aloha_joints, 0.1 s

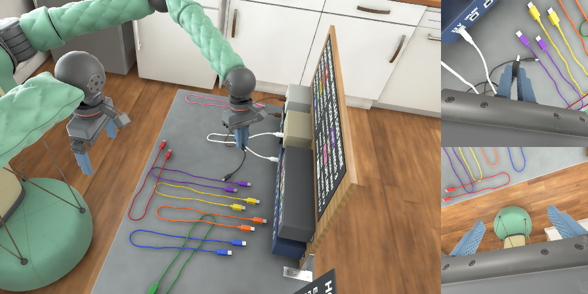R joints 119 48 -94 118 -65 97 -110, 619 -169 308, 0 0 -100, 0 -100 0, 110. L joints 108 34 -109 86 105 -67 0, 923 132 132, 18 -19 -96, -74 -67 0, 11. Torso joints 452. Camera 968 -635 902, -10 68 -72, 97 23 8
[1.885, 0.598, -1.903, 1.498, 1.833, -1.171, 0.002, 0.10, 2.074, 0.844, -1.632, 2.057, -1.135, 1.691, -1.912, 1.00, 0.452]

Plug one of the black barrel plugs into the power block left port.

[1.946, 0.614, -1.966, 1.541, 1.777, -1.161, 0.382, 0.00, 2.074, 0.844, -1.632, 2.056, -1.135, 1.691, -1.912, 1.00, 0.452]
